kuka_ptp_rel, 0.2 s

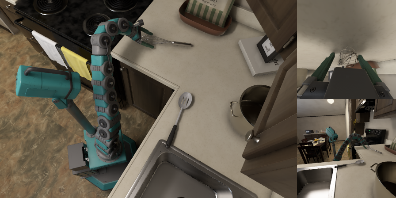R joints -40 10 -14 4 -18 36 -116, 455 467 939, 73 -3 -68, 16 98 13, 77. Torso joints 198. Camera 240 -348 1961, 10 40 -91, 97 -24 0

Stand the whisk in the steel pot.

PTP_REL {A1 0.05, A2 0.01, A3 -0.10, A4 -0.05, A5 -0.11, A6 0.03, A7 0.01}
GRIP(36.8)
